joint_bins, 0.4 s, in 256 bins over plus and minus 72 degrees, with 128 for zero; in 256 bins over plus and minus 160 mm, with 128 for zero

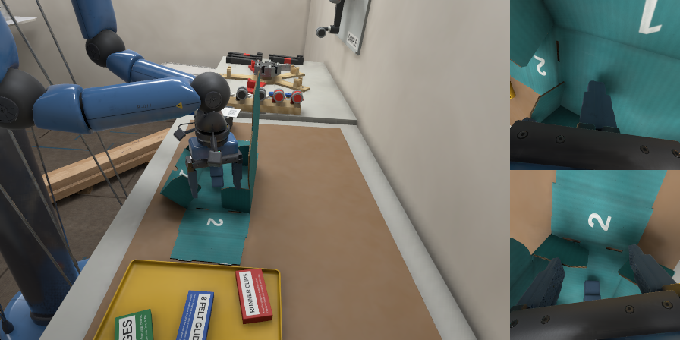R joints -17 4 93 3 -94 -94, 447 -93 90, 3 6 -100, -93 -36 -5, 88. L joints -19 0 82 25 -67 8, 439 -1 37, 13 -46 -88, 10 89 -45, 0. Torso joints 789. Base. Camera 530 -688 512, 0 85 -53, 100 3 5

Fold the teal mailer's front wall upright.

128 128 128 128 128 128 239 119 116 155 120 119 144 0 128 128 128 128
